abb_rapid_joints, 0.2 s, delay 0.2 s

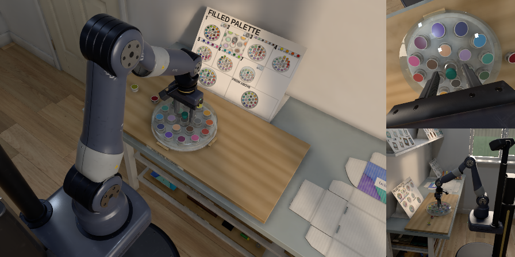R joints -1 26 96 0 57 1, 465 12 84, 1 1 -100, 0 100 1, 53. Torso joints 418. Base. Camera -134 -400 867, 55 34 -76, 58 -81 6
MoveAbsJ [-1.4,26.4,95.8,0.5,57.4,1.3], vmax, fine, tool0;
g_MoveTo 53.2;
Set_torso [418.0];
Set_base [0.0,0.0,0.0];

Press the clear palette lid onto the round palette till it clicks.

MoveAbsJ [-1.5,20.4,91.8,0.4,67.5,1.4], vmax, fine, tool0;
g_MoveTo 59.8;
Set_base [0.0,-0.1,0.0];
